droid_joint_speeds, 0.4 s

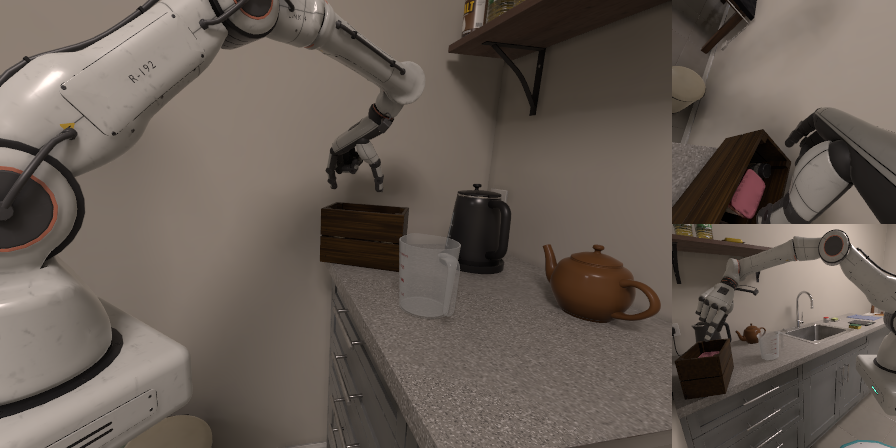R joints 11 39 62 17 92 -159, 778 16 231, 44 8 -90, -20 98 -1, 77, tips 21 0 177, 21 133 178, 9 62 105, -14 57 94, -31 55 85. Torso joints 580. Camera -22 -443 310, 82 53 -21, 55 -83 3

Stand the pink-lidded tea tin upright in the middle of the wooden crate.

done
